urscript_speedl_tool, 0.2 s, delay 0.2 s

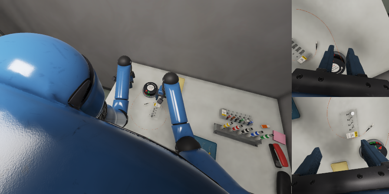R 123 714 368, 1 100 0, -93 1 37, 94. L -120 739 509, 0 100 0, -37 0 93, 31. Base. Camera 1726, 0 88 48, 100 0 0

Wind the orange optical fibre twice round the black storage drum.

speedl(in_tool([0.009, 0.020, 0.010, 0.02, -0.01, -0.03]), a=5) # right
rq_move(0) # right
speedl(in_tool([0.000, 0.000, 0.000, 0.00, 0.00, 0.00]), a=5) # left
rq_move(170) # left
set_base([0.000, 0.000, 0.00])
